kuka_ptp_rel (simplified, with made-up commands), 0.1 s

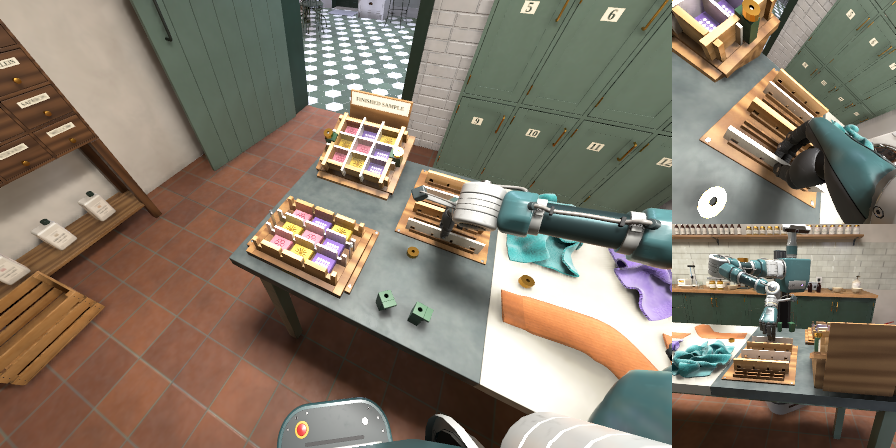R joints 102 74 -122 121 43 -69 93, 484 -330 48, -2 -1 -100, 84 -54 -1, 2, tips 15 37 125, 23 54 125, 6 54 125, -10 40 64, -20 36 58. Torso joints 641. Base. Camera 128 -13 557, 63 -6 -78, -10 -99 0

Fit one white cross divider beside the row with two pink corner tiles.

PTP_REL {A1 1.13, A2 0.48, A3 0.96, A4 0.61, A5 1.48, A6 -1.26, A7 -1.29}
GRIP(0.0)
